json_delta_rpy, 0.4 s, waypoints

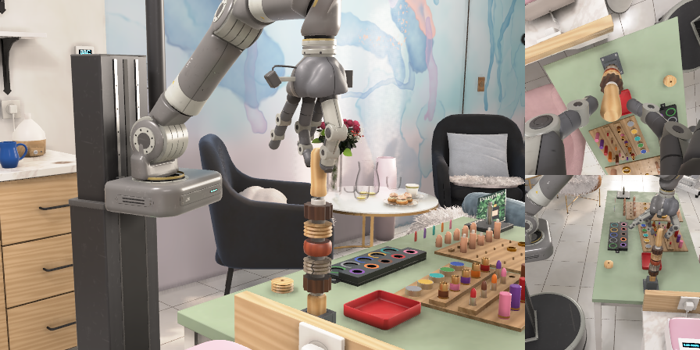R 623 -292 348, 0 0 -100, -77 64 0, 41, tips 0 -33 176, 30 124 157, 0 31 178, -30 122 159. Base. Camera 1032 -1301 501, -45 88 -17, 89 46 0

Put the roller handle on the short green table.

{"arm": {"position": {"x": 1.1, "y": 0.8, "z": -0.4}, "rotation": {"roll": 0.0, "pitch": 0.1, "yaw": -32.5}, "thumb": {"thumb_x": 0.0, "thumb_y": 0.3, "thumb_z": -0.1}, "index": {"index_x": 0.0, "index_y": 0.0, "index_z": -0.1}, "middle": {"middle_x": 0.0, "middle_y": 0.4, "middle_z": 0.1}, "ring": {"ring_x": 0.0, "ring_y": 3.0, "ring_z": -2.9}}, "base": {"forward": 0.2, "left": 0.0, "turn_left": 0.0}}
